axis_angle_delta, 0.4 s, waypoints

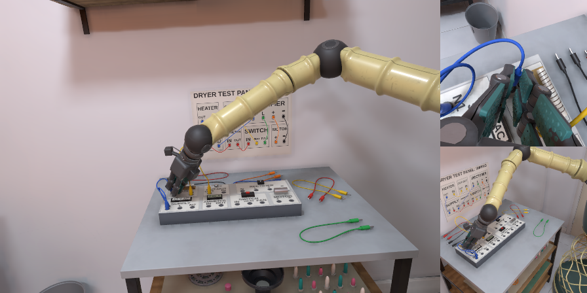R 918 72 80, 57 6 -82, 11 -99 0, 10. Camera 176 597 499, 66 -68 -30, -73 -68 -6

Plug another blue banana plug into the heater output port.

position: -0.6 0.0 0.4; rotation: -0.11 0.99 0.00 13.9; gripper: 0.6
